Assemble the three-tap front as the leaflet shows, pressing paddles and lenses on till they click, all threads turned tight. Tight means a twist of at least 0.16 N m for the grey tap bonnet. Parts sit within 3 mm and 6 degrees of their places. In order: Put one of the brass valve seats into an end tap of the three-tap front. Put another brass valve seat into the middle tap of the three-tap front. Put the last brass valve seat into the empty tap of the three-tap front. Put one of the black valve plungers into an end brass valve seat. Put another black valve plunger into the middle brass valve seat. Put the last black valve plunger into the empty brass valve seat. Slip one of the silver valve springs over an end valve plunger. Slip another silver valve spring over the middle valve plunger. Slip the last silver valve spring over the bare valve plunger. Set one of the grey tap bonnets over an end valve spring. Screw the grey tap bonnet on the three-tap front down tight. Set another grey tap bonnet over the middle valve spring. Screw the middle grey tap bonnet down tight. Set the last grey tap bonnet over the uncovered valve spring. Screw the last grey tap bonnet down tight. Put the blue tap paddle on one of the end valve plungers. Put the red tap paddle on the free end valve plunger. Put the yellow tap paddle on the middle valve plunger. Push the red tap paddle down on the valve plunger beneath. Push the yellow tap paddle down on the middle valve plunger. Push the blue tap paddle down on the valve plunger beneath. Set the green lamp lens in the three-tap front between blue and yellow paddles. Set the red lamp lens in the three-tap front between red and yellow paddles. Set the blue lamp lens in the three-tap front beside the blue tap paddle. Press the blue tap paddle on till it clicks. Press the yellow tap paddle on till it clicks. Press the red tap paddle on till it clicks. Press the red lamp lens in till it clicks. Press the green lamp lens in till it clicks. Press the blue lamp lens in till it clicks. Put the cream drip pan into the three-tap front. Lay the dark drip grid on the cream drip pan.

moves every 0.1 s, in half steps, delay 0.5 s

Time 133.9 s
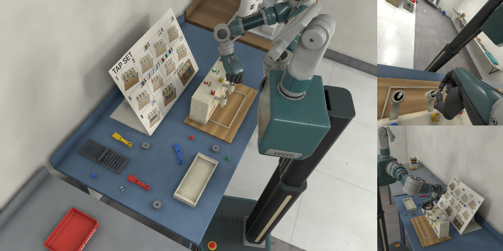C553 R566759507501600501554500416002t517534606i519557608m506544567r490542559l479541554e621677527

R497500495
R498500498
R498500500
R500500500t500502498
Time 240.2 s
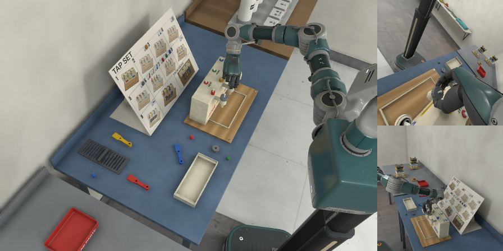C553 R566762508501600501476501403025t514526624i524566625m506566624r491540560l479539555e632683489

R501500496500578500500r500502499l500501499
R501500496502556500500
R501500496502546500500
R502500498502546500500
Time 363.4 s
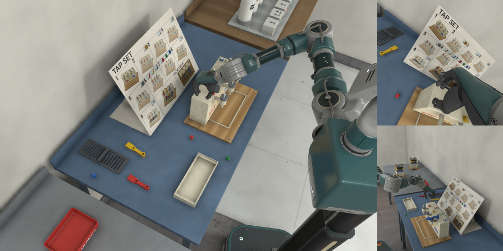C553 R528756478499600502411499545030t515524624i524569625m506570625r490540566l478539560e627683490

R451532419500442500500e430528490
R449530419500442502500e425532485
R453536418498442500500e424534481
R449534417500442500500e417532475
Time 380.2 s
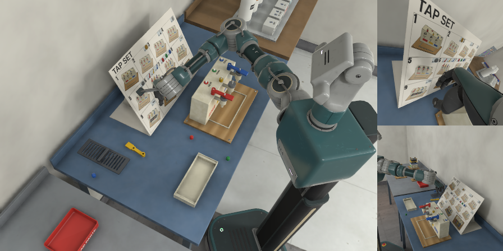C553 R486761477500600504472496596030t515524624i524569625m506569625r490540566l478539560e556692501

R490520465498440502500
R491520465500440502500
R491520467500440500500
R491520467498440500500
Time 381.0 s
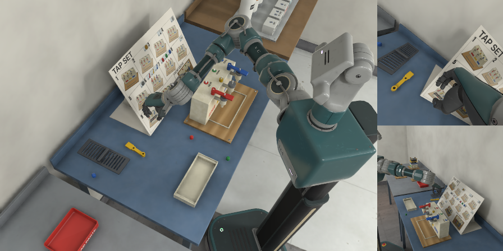C553 R480771463498600501409498542030t515524624i524569625m506569625r490540566l478539560e561690503

R491518467500440500500
R491520467500442500500
R490520471500446502500
R490520471500446500500
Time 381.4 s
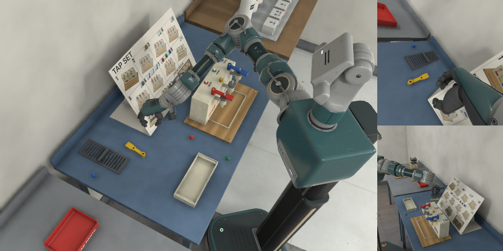C553 R478775456499600500400499499030t515524624i524569625m506569625r490540566l478539560e561690503

R493520470500446500500e465518482
R493522468500444500500
R491526465500442500500
R493530466500442500500
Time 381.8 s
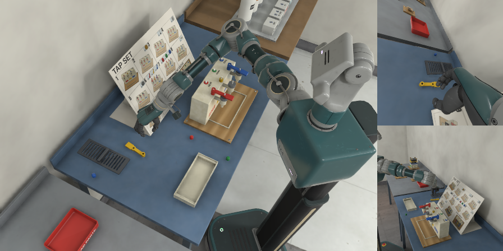C553 R475780449499600499412499452030t515524624i524569625m506569625r490540566l478539560e556694500

R494532472500448500500
R496528481500462500500
R501524488500478502500
R501518494500490502500
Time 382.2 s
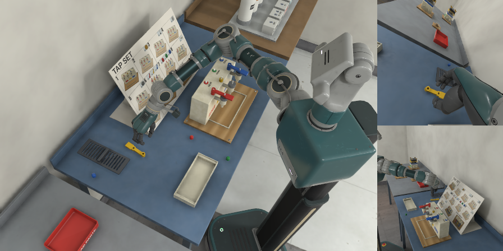C553 R472785443500600500437500422030t515524624i524569625m506569625r490540566l478539560e548700496

hold
hold
hold
hold
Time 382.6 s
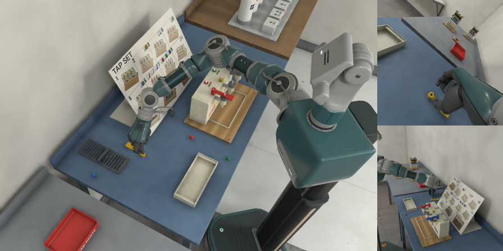C553 R471791438501600500464500407030t515524624i524569625m506569625r490540566l478539560e543706491

R502510498502500500500
R500520500
R500526500
R500524498
R502526498
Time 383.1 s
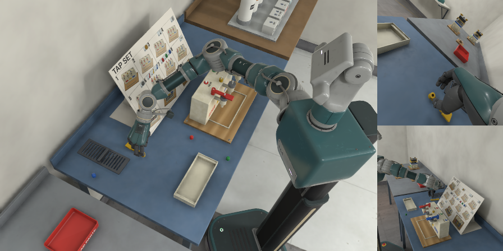C553 R470794438500600499468499405030t515524624i524569625m506569625r490540566l478539560e542708489

R502524498
R502520498
R503514497
hold
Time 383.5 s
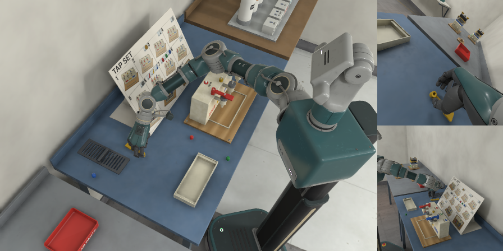C553 R470797438500600500468500405030t515524624i524569625m506569625r490540566l478539560e541710488

hold
R502498498t500502500i500498500m500497500
Rt500504500i500495500m500495500
Rm500495500
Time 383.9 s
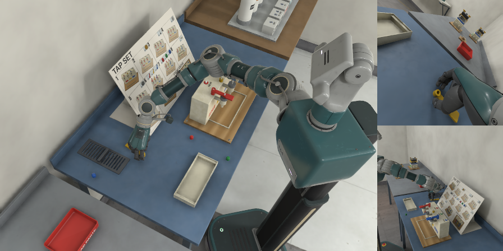C553 R470803438500600500468500405030t515524624i524569625m506569625r490540566l478539560e540713486

Rt500503501i500495500m500495500
Rt500503501i500495500m500495500
Rt500503500i500495500m500495500
Rt500505500i500495500m500495500
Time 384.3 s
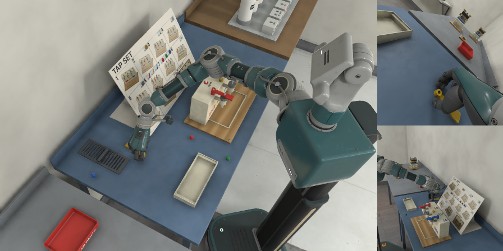C553 R470804438500600500468500405028t515525624i524568625m506568625r490540566l478539560e540713486

Rt500505500i500495500m500495500
Rt500505500i500495500m500495500
Rt500500499i500494500m500500499
Rt501508498i499497499m500496498r500500499
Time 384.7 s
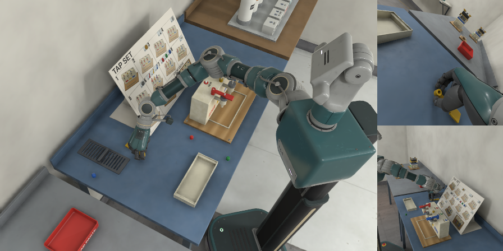C553 R470804438500600500468500405019t515529625i524563625m506562625r490540566l478539560e540713486

Rt501516495i498495498m500493497r500500497l501500497
Rm500493497
Ri498495497r500500497
Rr500500497l501501497
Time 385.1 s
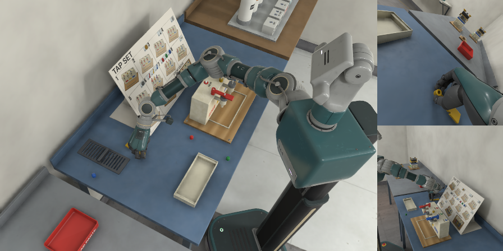C553 R470804438500600500468500405011t515532625i524557626m506557626r490540566l478539560e540713486

hold
Ri499494498r500500497
R502496498r500501497l500500498
R502486498
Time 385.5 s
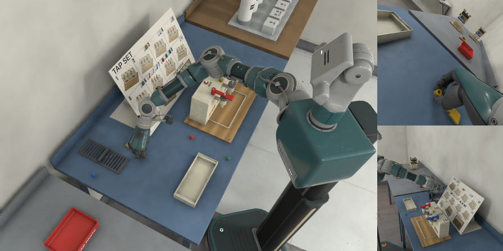C553 R470804438500600500468500405009t515533624i524557626m507557626r490540563l479539557e540713486

R502472500502502500500t501513496r500501497l500500498
R502450500502512500500e506466520
R502428498500524500500e516448530
R504408501500540500500r500501499l500501499
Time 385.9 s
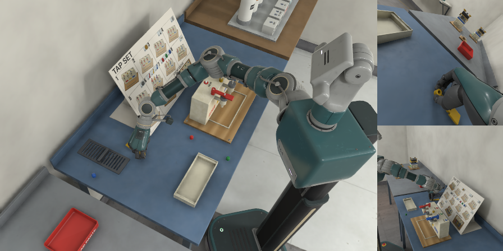C553 R470804438500600500468500405009t515533624i524557625m507557625r490540560l479540554e540713486

R507396504500550500500
R515394507498556500500t501514496m499493497l500501499
R520398513498560500500t501516495i499493498m499492496r499501499
R526406520498560500500t501518494i498492497m499491496l500501500
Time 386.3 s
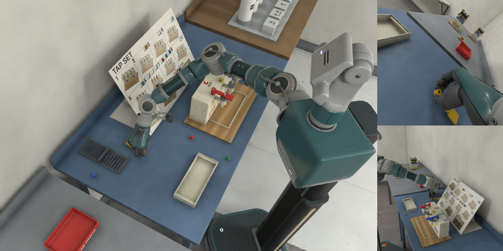C553 R470798438500600501465501406009t515533624i524557625m507557625r490541557l479540552e541710488

R533412526498560500500i498491497
R542422532500560498500
R546432539500560498500
R551444544500560500500
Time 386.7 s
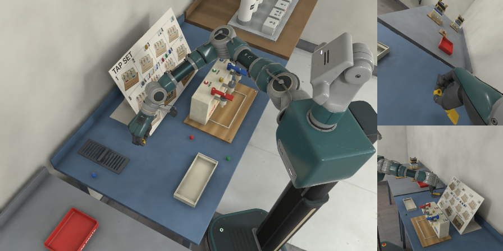C553 R471778439500600500436500423009t515533624i524557625m506557625r490542556l478541551e549696497

R557454548500560500500
R562464553500558500500
R563474555498558498500
R565484556498560498500e563478504
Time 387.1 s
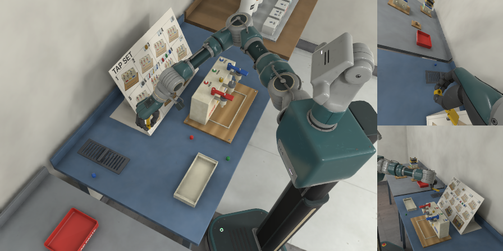C553 R478759445500600500410500457008t515534624i524557625m506557625r490543556l478542551e562686503

R565490556500560498500e557484501
R565496556500558500500e558486499
R567500556500558498500
R567502556500558498500t500515495i499493497m500492496
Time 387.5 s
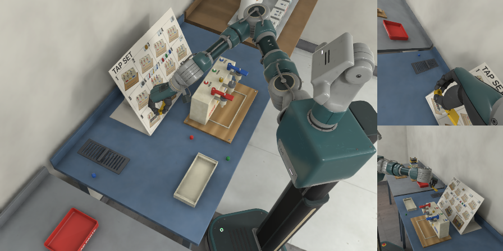C553 R489749455499600500400499499008t515534624i524557625m506557625r489543556l478542551e577679506

R567504556502558498500t500517494i498492497m500491496
R567508558502558498500t500515495i498493497m500492496
R566508560500558498500t500517494i498492497m500491496
R568506561500560500500t500515495i499493497m500492496
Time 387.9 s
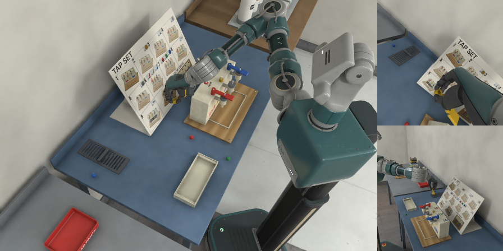C553 R503747468499600499409500541008t515534624i524557625m506557625r489543556l478542551e590675507

R572506562500560500500t501517494i499492497m500491496
R574508564500558498500t501518494i498492497e546492488
R575508566500558498500t500512496i498495498m500493497e548494486
R577508569500558498500t500514495i498494498m499492496e544492485
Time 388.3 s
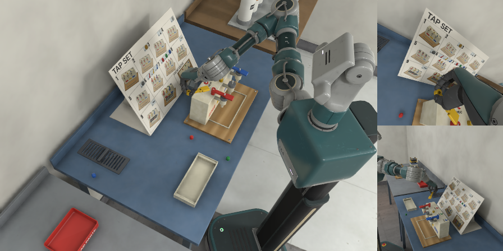C553 R519748482499600499438500579008t515534624i524557625m506557625r489543556l478542551e601670505

R579508569500554498500t500512496i499494498e547488482
R570508561500544498500t500514496
R560508553502534498500
R541508536502518500500m500493497
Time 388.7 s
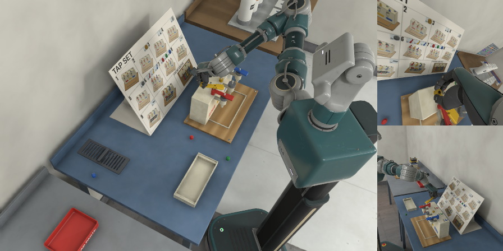C553 R534750496499600499477501597008t515534624i524556625m506557626r489543556l478542551e611668502

R526508520
R510504509
R502500500
hold
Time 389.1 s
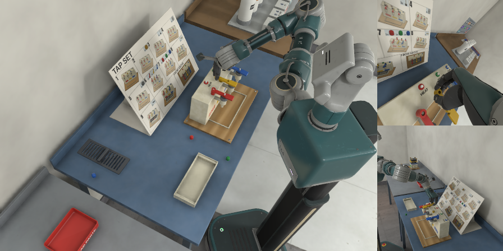C553 R550751510499600499514501599008t515534624i524556625m506557625r489543556l478542551e620665498

hold
hold
hold
R497500497
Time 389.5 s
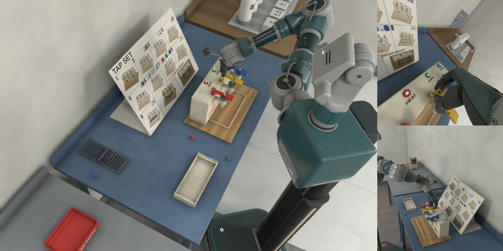C553 R555753514499600500519501598008t515534624i524556625m506557626r489543556l478542551e623664497

R495500497
hold
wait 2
R497502495501498494500
R495504495502496490500
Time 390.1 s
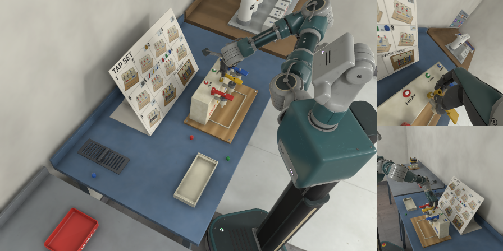C553 R555753514499600500518501598008t515534624i524556625m506557626r489543556l478542551e623664497

R493506496502496490500
R495506497502496492500
R497504497501498494500
R499504496
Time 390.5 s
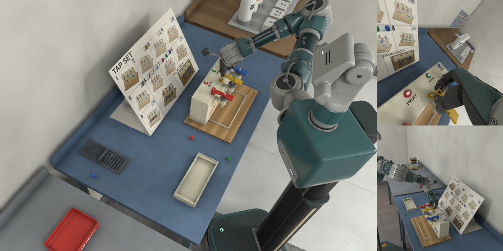C553 R554753514499600500518501598008t515534624i524556625m506557626r489543556l478542551e622664497

R500504498
hold
R500502500
R498502498
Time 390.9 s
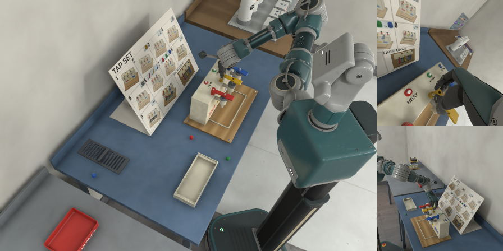C553 R554754514505600501516498599008t515534624i524556625m506557626r489543556l478542551e618664499

R497500497
R497500495
hold
Rt501513496m500492496
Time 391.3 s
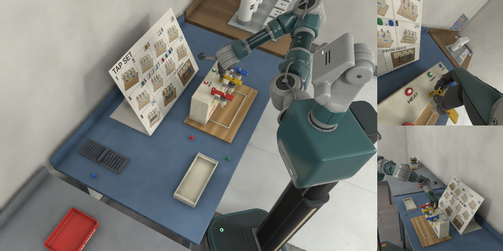C553 R554755514507600501516498599008t515534624i524556625m506557626r489543556l478542551e617665500

R501500496
R503500497
hold
R502502498
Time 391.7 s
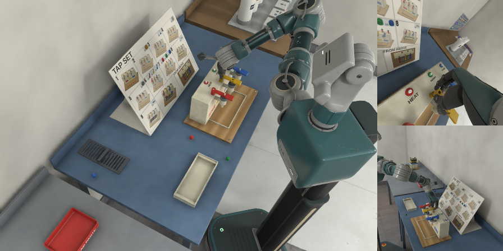C553 R553755514506600501516498599008t515534624i524556625m506557626r489543556l478542551e616665500

R500502500
hold
R496500499
hold
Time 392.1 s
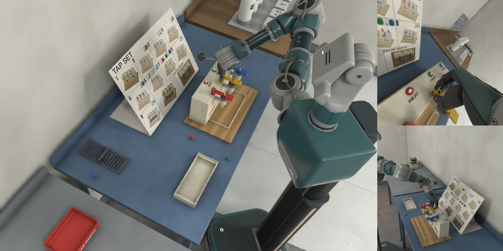C553 R554756514506600501516498599008t515534625i524556625m506557625r489543556l478542551e616665500

R497500497
R497500495
hold
R497500495t501515495i498493498
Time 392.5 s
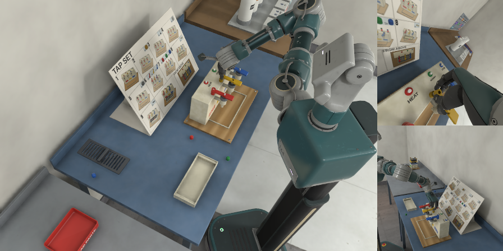C553 R554756514506600501516498599008t515534625i524556625m506557625r489543556l478542551e617665500

R499502496t501517494i498492497m500491496
Rt502518494m499490496
R501500496m499490495
R500500498
